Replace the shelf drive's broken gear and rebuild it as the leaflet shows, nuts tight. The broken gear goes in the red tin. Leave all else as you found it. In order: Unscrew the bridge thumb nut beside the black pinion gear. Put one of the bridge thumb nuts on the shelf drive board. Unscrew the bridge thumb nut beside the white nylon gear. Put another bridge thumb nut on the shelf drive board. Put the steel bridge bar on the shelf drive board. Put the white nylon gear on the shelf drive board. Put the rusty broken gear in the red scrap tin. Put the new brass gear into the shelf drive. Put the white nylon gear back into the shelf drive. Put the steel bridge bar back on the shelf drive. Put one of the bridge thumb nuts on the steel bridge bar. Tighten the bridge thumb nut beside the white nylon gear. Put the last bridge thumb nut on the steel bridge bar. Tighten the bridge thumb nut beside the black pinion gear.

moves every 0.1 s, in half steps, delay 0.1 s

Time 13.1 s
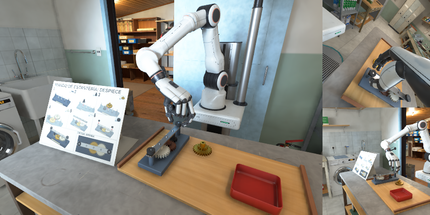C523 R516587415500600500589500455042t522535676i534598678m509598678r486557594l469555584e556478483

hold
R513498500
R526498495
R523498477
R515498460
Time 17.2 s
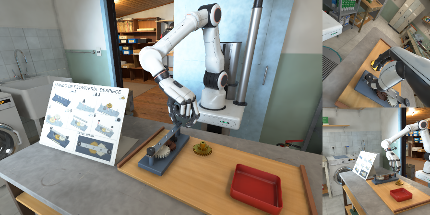C523 R520586409500600501589501455050t526527678i534598678m509598678r486557594l470555584e558478482

R548502516t499510499
R535502538t504510499
R510500551t510507500
R482500552t513501501
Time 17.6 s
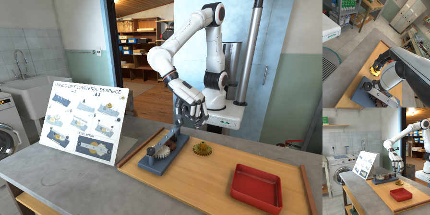C523 R529586410499600500590501456039t511538675i534598678m509598678r486557594l470555584e563476485

R461500528t507498501
R451502506t504493501
R457504478t500491502
R475504459t496491501
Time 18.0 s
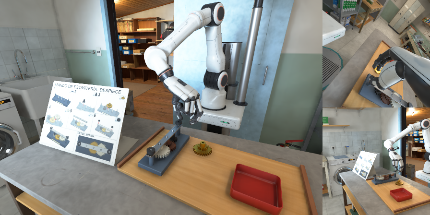C523 R523586416500600500589500455034t528542676i534598678m509598678r486557594l470555584e561476487

R504502453t492492501
R529506459t489498500
R546506481t491504500
R550504509t496508499
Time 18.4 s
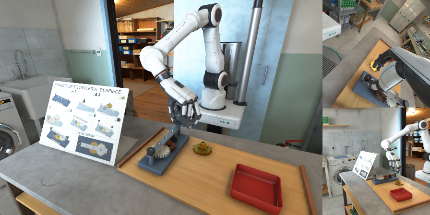C523 R521586408499600501589501455051t522526677i534598678m509598678r486557594l470555584e558478482

R538502536t502509499
R517502550t507507500
R486500550t509500501
R463500534t506497501
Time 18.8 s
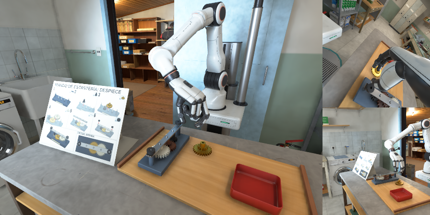C523 R529586413499600500589501455037t517539675i534598678m509598678r486557594l470555584e564476487

R452502507t503494501
R452502487t500494501
R460504488t497495501
R470504498t495497501
